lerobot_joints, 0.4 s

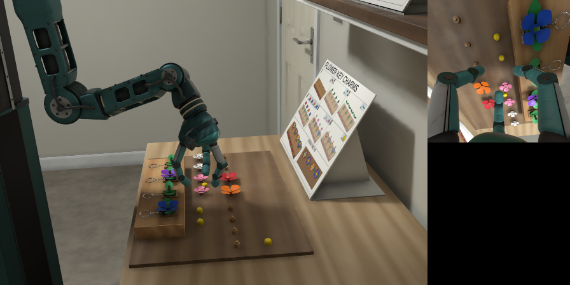R joints -7 0 109 -23 -75 -145, 432 3 95, 0 0 -100, -88 48 0, 60, tips 0 -39 152, 33 19 153, -33 19 153. Torso joints 784. Base. Camera 707 -1031 592, -21 91 -36, 98 21 -5
{"j1.pos": -7.4, "j2.pos": -0.4, "j3.pos": 108.8, "j4.pos": -23.2, "j5.pos": -75.3, "j6.pos": -144.8, "grip.pos": 41, "thumb_x.pos": 0.0, "thumb_y.pos": -38.8, "thumb_z.pos": 152.5, "index_x.pos": 33.4, "index_y.pos": 19.3, "index_z.pos": 152.7, "middle_x.pos": -33.1, "middle_y.pos": 19.1, "middle_z.pos": 152.6, "t1.pos": 783.8, "forward.pos": 0.0, "left.pos": 0.0, "turn_left.pos": 0.0}

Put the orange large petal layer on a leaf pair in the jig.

{"j1.pos": -17.1, "j2.pos": 9.0, "j3.pos": 90.8, "j4.pos": -29.2, "j5.pos": -72.3, "j6.pos": -131.1, "grip.pos": 41, "thumb_x.pos": 0.0, "thumb_y.pos": -38.4, "thumb_z.pos": 152.4, "index_x.pos": 34.0, "index_y.pos": 19.9, "index_z.pos": 152.9, "middle_x.pos": -33.1, "middle_y.pos": 19.4, "middle_z.pos": 152.5, "t1.pos": 783.8, "forward.pos": 0.0, "left.pos": 0.0, "turn_left.pos": 0.0}
